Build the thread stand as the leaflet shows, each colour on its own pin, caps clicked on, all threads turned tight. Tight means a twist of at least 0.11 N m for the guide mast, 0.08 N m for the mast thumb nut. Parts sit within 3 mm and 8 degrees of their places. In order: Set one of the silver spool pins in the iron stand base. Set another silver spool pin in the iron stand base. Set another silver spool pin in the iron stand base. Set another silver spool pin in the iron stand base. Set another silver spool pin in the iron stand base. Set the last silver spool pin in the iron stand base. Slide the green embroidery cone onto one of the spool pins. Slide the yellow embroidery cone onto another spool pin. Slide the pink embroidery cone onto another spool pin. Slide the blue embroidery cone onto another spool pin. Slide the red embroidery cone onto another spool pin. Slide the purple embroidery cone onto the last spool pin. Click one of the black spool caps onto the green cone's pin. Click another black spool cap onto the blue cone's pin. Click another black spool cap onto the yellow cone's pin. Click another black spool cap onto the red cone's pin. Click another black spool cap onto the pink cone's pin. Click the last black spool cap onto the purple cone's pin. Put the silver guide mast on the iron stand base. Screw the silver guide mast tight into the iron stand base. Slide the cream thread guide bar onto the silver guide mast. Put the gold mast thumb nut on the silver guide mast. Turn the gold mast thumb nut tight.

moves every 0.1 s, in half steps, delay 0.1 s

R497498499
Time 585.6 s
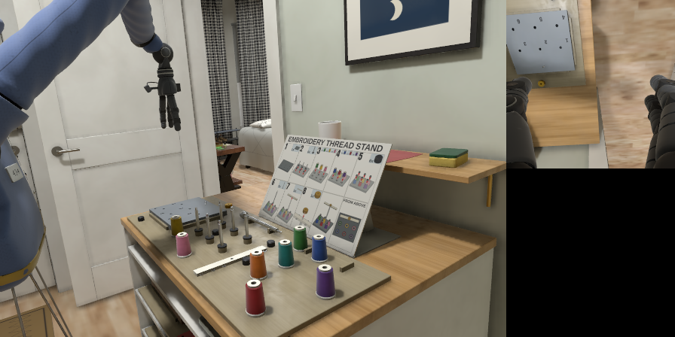C513 R418523590500600501456500590152t500408677i515590678m485590678e428421478

R498494501
R498488501e501494504
R496480500e501484504
R496472500e503474503
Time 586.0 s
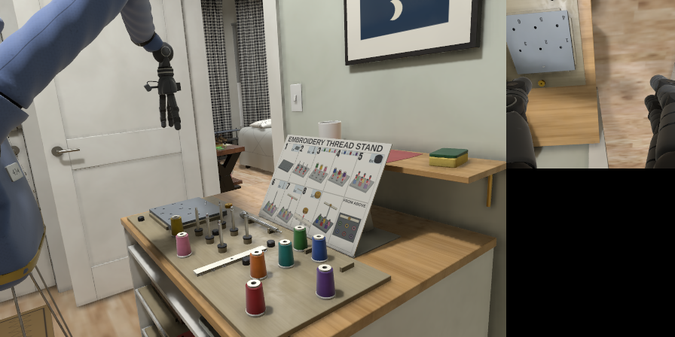C513 R418521590500600500456500590152t500408677i515590678m485590678e427421478

R497464499e501468504
R498454501e501462502
R498446501e499458503
R498444501e497456503
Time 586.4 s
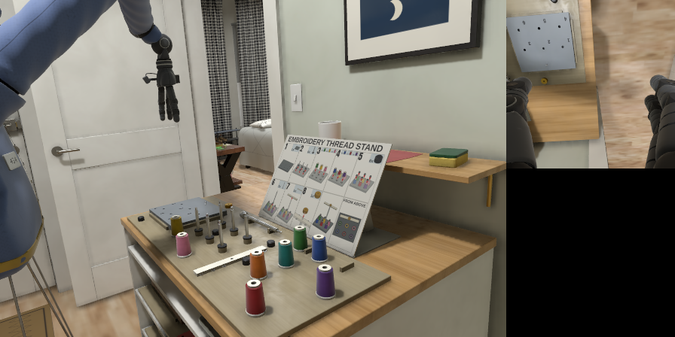C513 R418514590500600501456500590152t500408677i515590678m485590678e427414478

R497448499e499458503
R497454499e500460504
R497456499e501460504
R496456501e501460504
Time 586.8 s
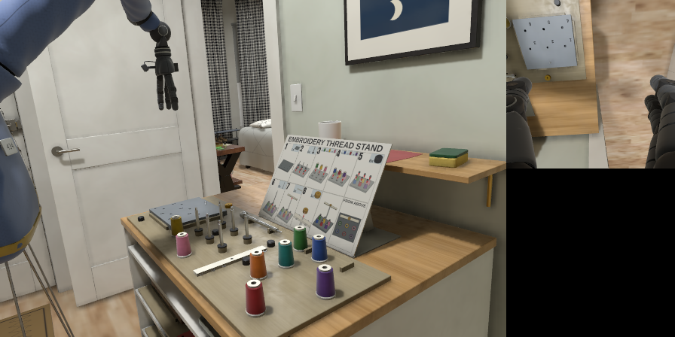C513 R418503590500600501456500590152t500408677i515590678m485590678e427404478

R496458501e501462504
R497460499e501464504
R497460499e503464503
R497454499e501460504
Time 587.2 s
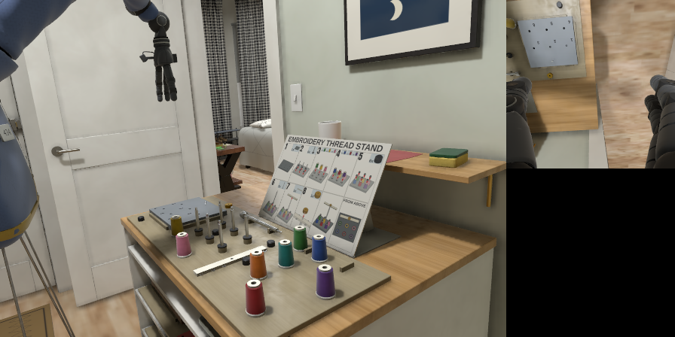C513 R418495590500600500456500590152t500408677i515590678m485590678e427395478

R498456501e501460504
R496454501e501460504
R496452500e501460504
R497454499e501460504
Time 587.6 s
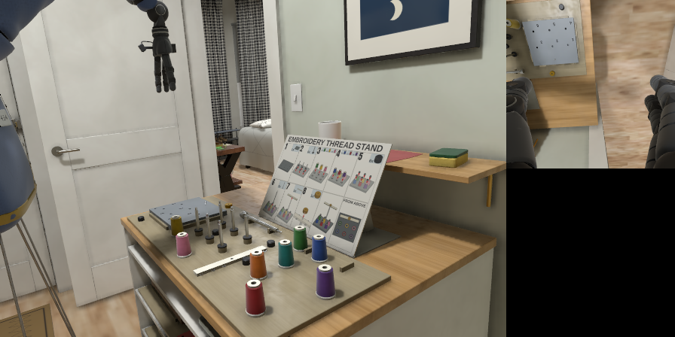C513 R418486590500600501456500590152t500408677i515590678m485590678e427386478

R497458499e501462504
R498458501e501462504
R496454501e501460504
R496454500e501460504
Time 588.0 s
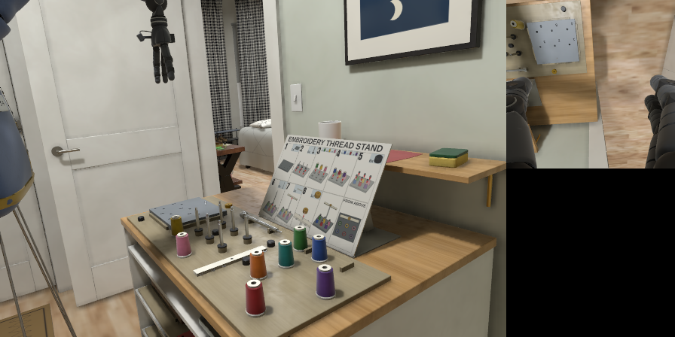C513 R418477590500600501456500590152t500408677i515590678m485590678e427377478

R496456500e501462504
R497458499e501462504
R498456501e501462504
R498458501e501462504
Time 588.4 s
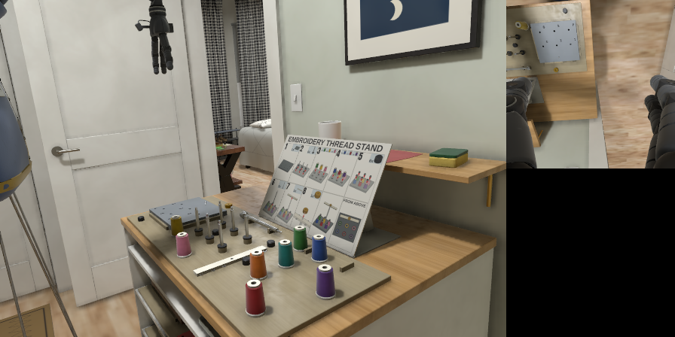C513 R418468590500600500456500590152t500408677i515590678m485590678e427368478

R497458499e501462504
R496456500e501462504
R496456500e501462504
R496464500e504466505
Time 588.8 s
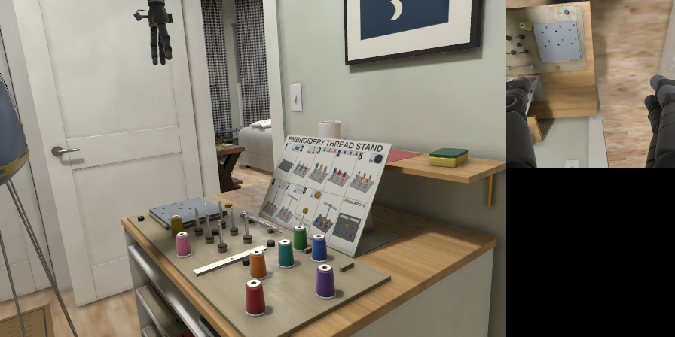C513 R418459590500600501456500590152t500408677i515590678m485590678e427360478

R497474499e507472506
R498482501e506484504
hold
hold
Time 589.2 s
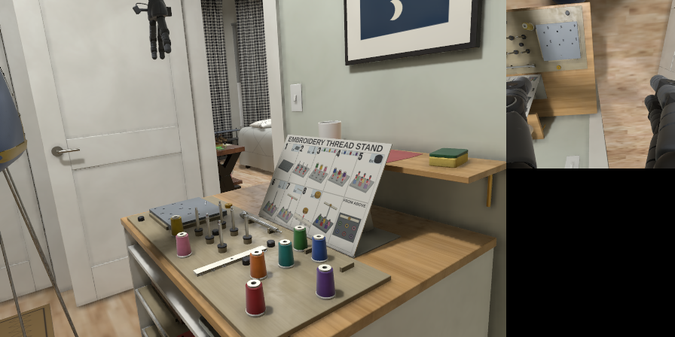C513 R418455590500600501456500590152t500408677i515590678m485590678e428353478

hold
hold
hold
R509498479500492500500t500505500i500495500m500495500
R523500454498484501500t500512500i500488500m500488500
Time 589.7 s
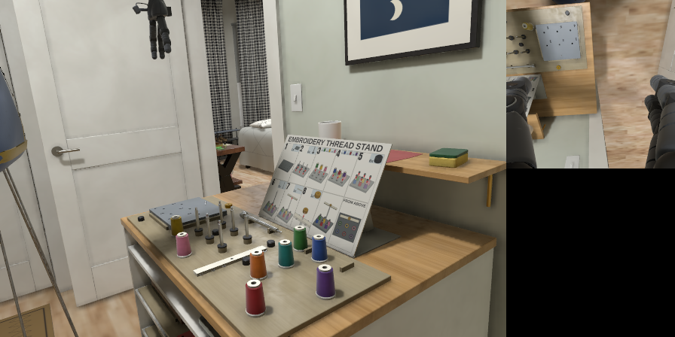C513 R418455590500600501456500590152t500408677i515590678m485590678e428353478

R539502429498474501500
R549504412498464501500t500510499i500490499m500490499e533484425
R554508403499458503500t500508499i500489499m500490499e533482416
R552514402497456503500i500489500m500489500e530486419
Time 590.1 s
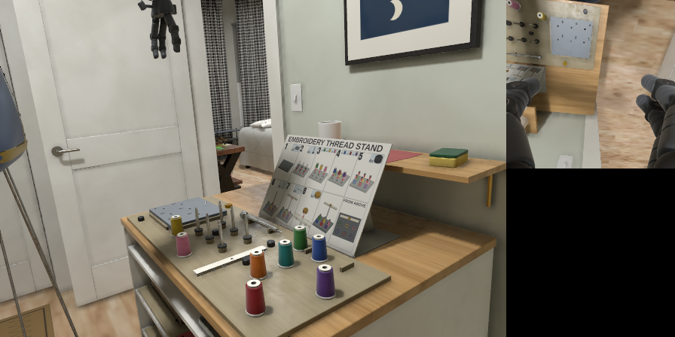C513 R428456574500600500437500578132t500422677i515576678m485576678e433351466

R551522405496454501500t500506500i500488500m500488500e529492426
R552528409496452501500t500506500i500487500m500487500e526496430
R551534411496450501500t500507500i500488500m500488500e524498435
R547542413494448502500t500508500i500488500m500488500e520500441
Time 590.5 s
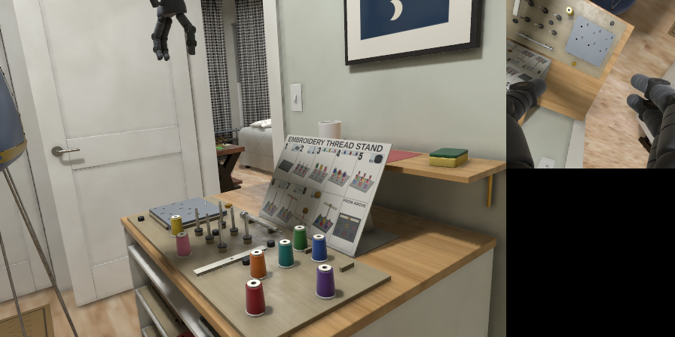C513 R439461554499600498415500552109t500430676i515561678m485562678e440348449

R546550415494448502500t500509500i500488500m500488500e520504447
R543556419496446501500t500509500i500488500m500488500e520508453
R543564423496446501500t500509500i500488500m500488500e522512459
R539570429496444501500t500510500i500488500m500488500e522516470
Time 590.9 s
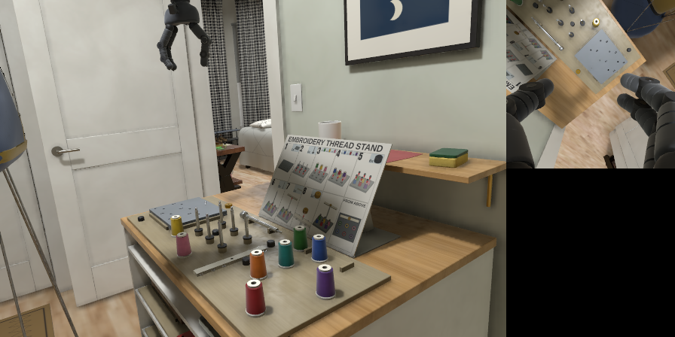C513 R450473537499600495401500516085t500440676i515547678m485548678e444349436

R534578435496444501500t500510500i500488500m500488500e524520480
R532584440496444501500t500510500i500488500m500488500e525522486
R528590446496444501500t500512500i500488500m500488500e544544487
R524594452496444501500t500512500i500488500m500488500e561568485
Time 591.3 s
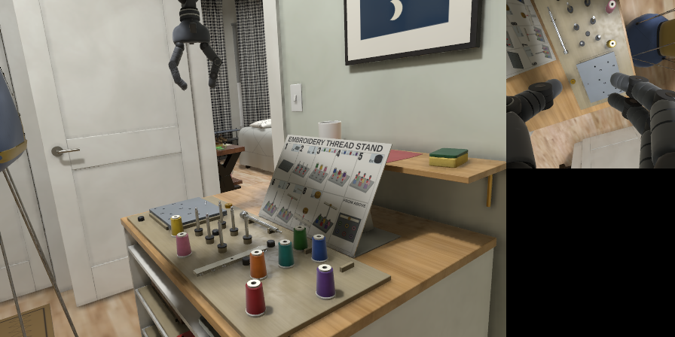C513 R458490523500600492403498475060t500451676i515534678m485534678e448352431

R522598457498444501500t500512500i500495500m500494500e573588484
R519602462498446501500t500512500i500495500m500495500e565584491
R515604468498446501500t500512500i500497500m500496500e565592496
R509606475496448501500t500512500m500497500e559592503
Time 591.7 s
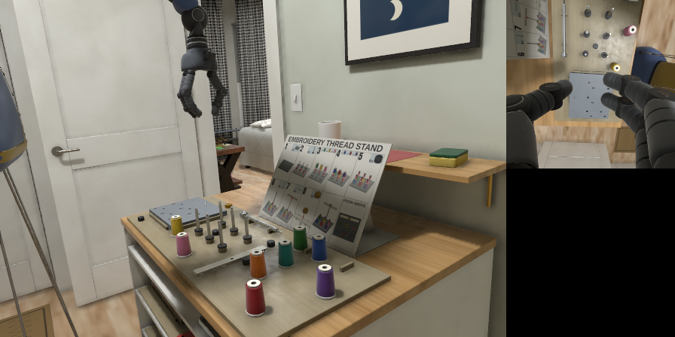C513 R463511514502599490421496439037t500466677i515525678m485525678e462367428

R506608478496450501500t500504499i500495499m500495499e559604503
R506606483498450501500t500502500i500499500m500499500e548594507
R505608485498452501500t500504499i500497499m500497499e536578516
R502608488498456501500t500511497i500493498m500493498e526566528
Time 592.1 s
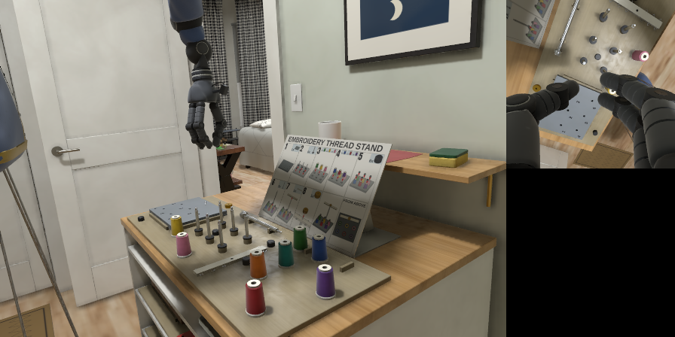C513 R466534510504599489448493415026t500473676i515522678m485521678e473387429

R500608494498458501500t500501500i500499500m500499500e523566532
R500602496500462500500t500499501i500502501m500503501
R499584498500472500500e525576514
R499560498500482500500i500503501e526576496
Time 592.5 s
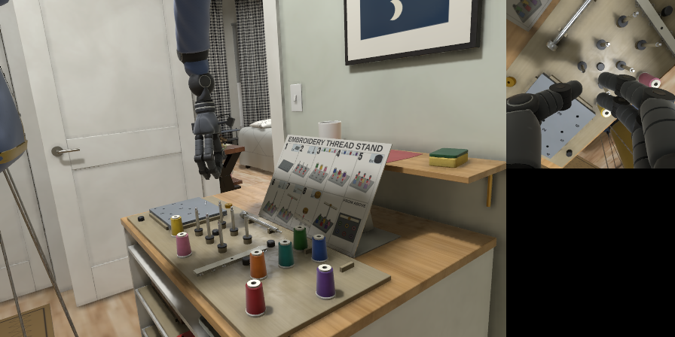C513 R467557508506599489475491404021t500477676i515520678m485520678e478400435

R497532499e518552491
Ri500501500
R496496501501500497500
hold
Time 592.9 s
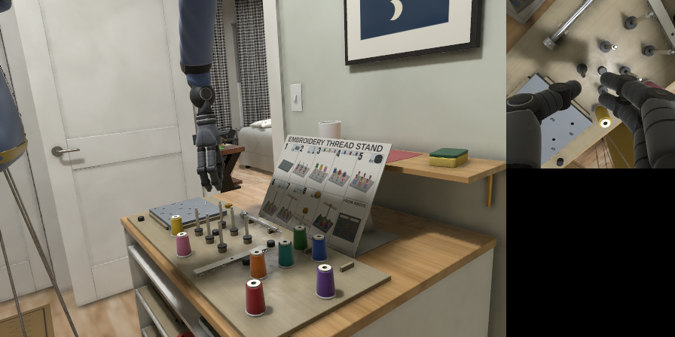C513 R467563508506599489480491402024t500476676i515522678m485522678e481410435

R496496501
hold
hold
R496496501
hold
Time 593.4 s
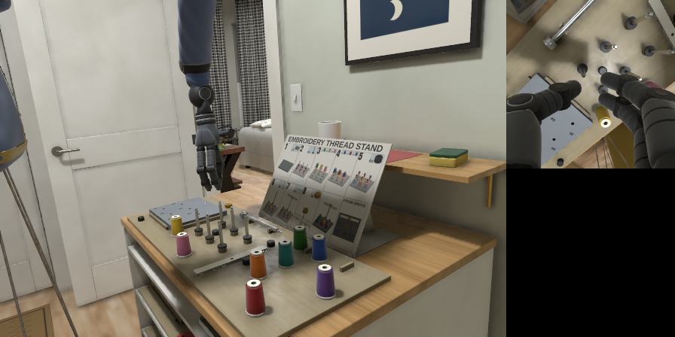C513 R467563508507599489480491402024t500476676i515522678m485522678e481410435

hold
R496496501
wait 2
R497512508e510534494
R494526513e517560493
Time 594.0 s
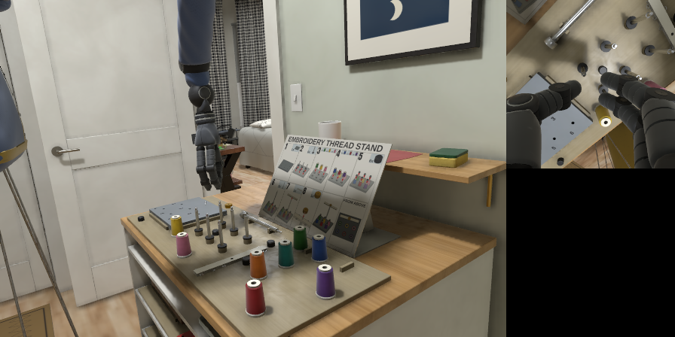C513 R466563508507599489480491402024t500476676i515522678m485522678e481409435

R496546512500500500500e516568502
R497556510e517578500
R495568504e517592495
R496570501e514584492
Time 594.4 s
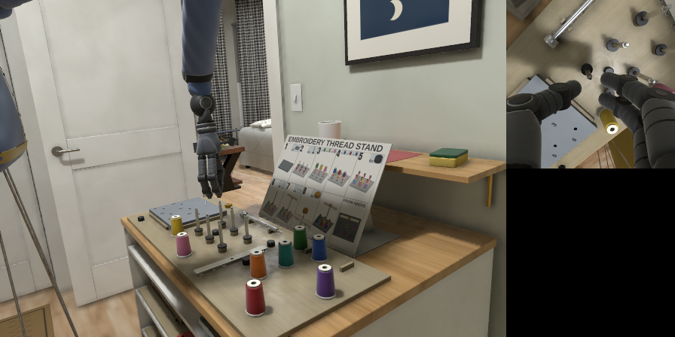C513 R466571510507599489480491402024t500476676i515522678m485522678e484422435

R497564499e507562506
R498554501
R496540501e503542503
R496530500e505544490
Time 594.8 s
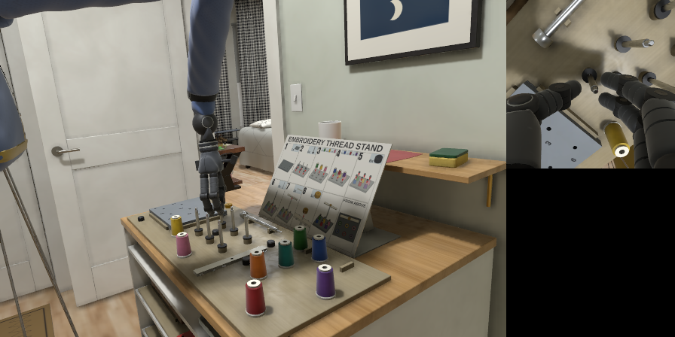C513 R466585510507599489480491402024t500476676i515522678m485522678e486436436

R498512501
hold
hold
hold
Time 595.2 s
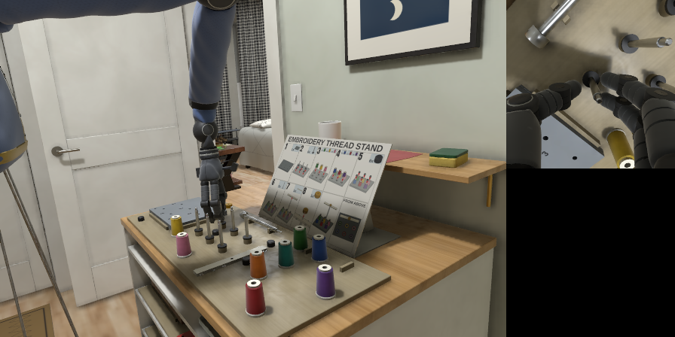C513 R466589510507599489480491402024t500476676i515522678m485522678e486441436

hold
hold
Rt500504500i500495500m500495500
hold
Rt500504500i500495500m500495500
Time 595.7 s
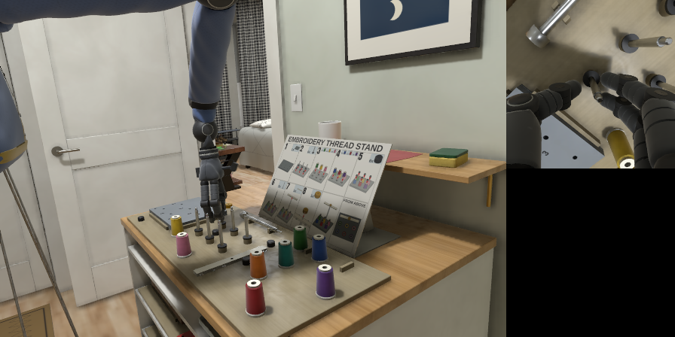C513 R466589510507599489480491402023t500477676i515522678m485522678e486441436

Rt500504500i500495500m500495500
Rt500504500i500495500m500495500
Rt500504500i500495500m500495500
Rt500504500i500495500m500495500
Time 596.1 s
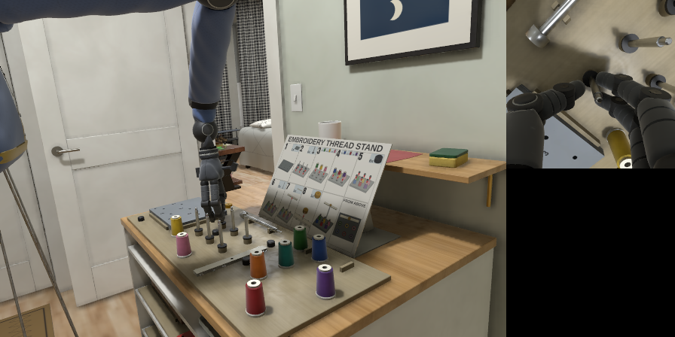C513 R466589510507599489480491402011t500482676i515516678m485516678e486441436

Rt500504500i500495500m500495500
Rt500504500i500495500m500495500
Rt500504500i500498500m500495500
R498494501t500502499i500497499m500499499
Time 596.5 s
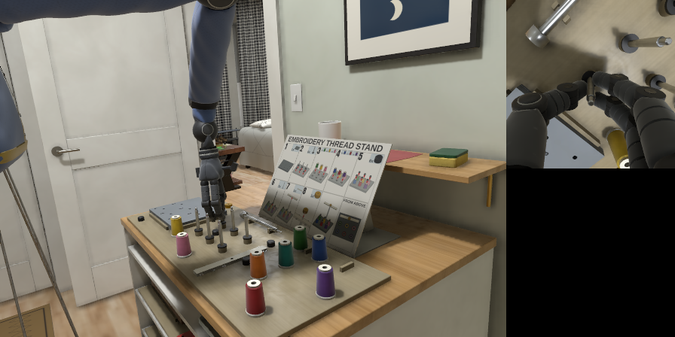C513 R466589510507599489480491402002t500486677i515511679m485510678e486441436

R498486501t500505497i500494497m500497498
R498474501t500508496i500491496m500495497
R496462501t500509496i500491496
R490456508i500491496m500495498
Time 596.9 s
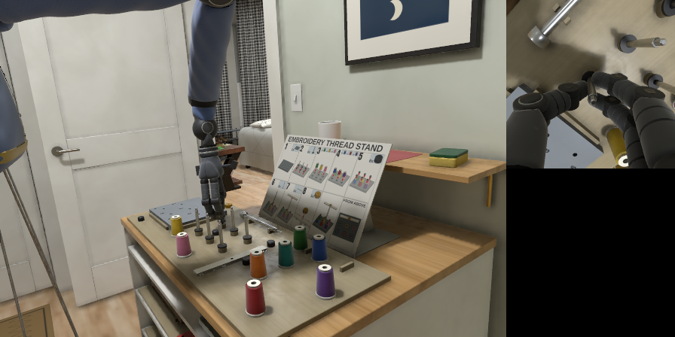C513 R466587510507599489480491402000t500488676i515510678m485506677e486439435

R479452523i500490496
R461460543
R444472565
R434484578e482502585
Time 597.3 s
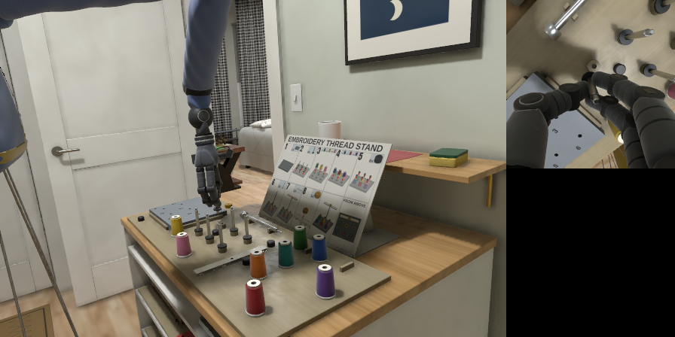C513 R462578515507599490480491402000t500489675i515511678m485503675e485434438

R431492581e479506588
R428496580e476512587
R429500577e472518586
R431496581
